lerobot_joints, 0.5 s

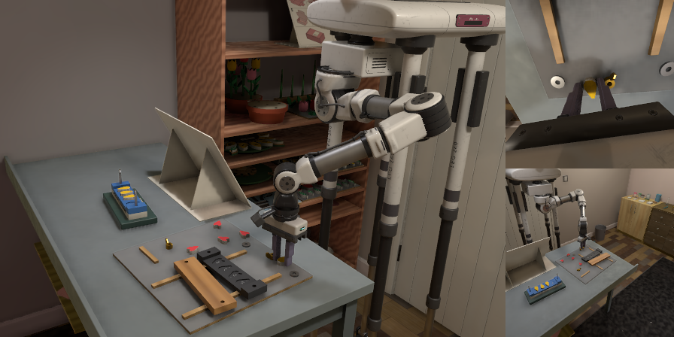R joints -93 101 115 126 -84 -64 -50, 540 219 25, 0 0 -100, 32 -95 0, 28. Torso joints 680. Base. Camera 1135 1133 677, -45 -82 -35, -88 47 3
{"j1.pos": -93.4, "j2.pos": 100.8, "j3.pos": 115.2, "j4.pos": 126.1, "j5.pos": -84.0, "j6.pos": -63.6, "j7.pos": -50.5, "grip.pos": 26, "t1.pos": 680.3, "forward.pos": 0.0, "left.pos": 0.0, "turn_left.pos": 0.0}

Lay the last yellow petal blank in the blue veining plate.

{"j1.pos": -93.4, "j2.pos": 100.6, "j3.pos": 115.4, "j4.pos": 126.0, "j5.pos": -83.7, "j6.pos": -63.5, "j7.pos": -50.5, "grip.pos": 23, "t1.pos": 680.3, "forward.pos": -0.1, "left.pos": 0.2, "turn_left.pos": 0.0}
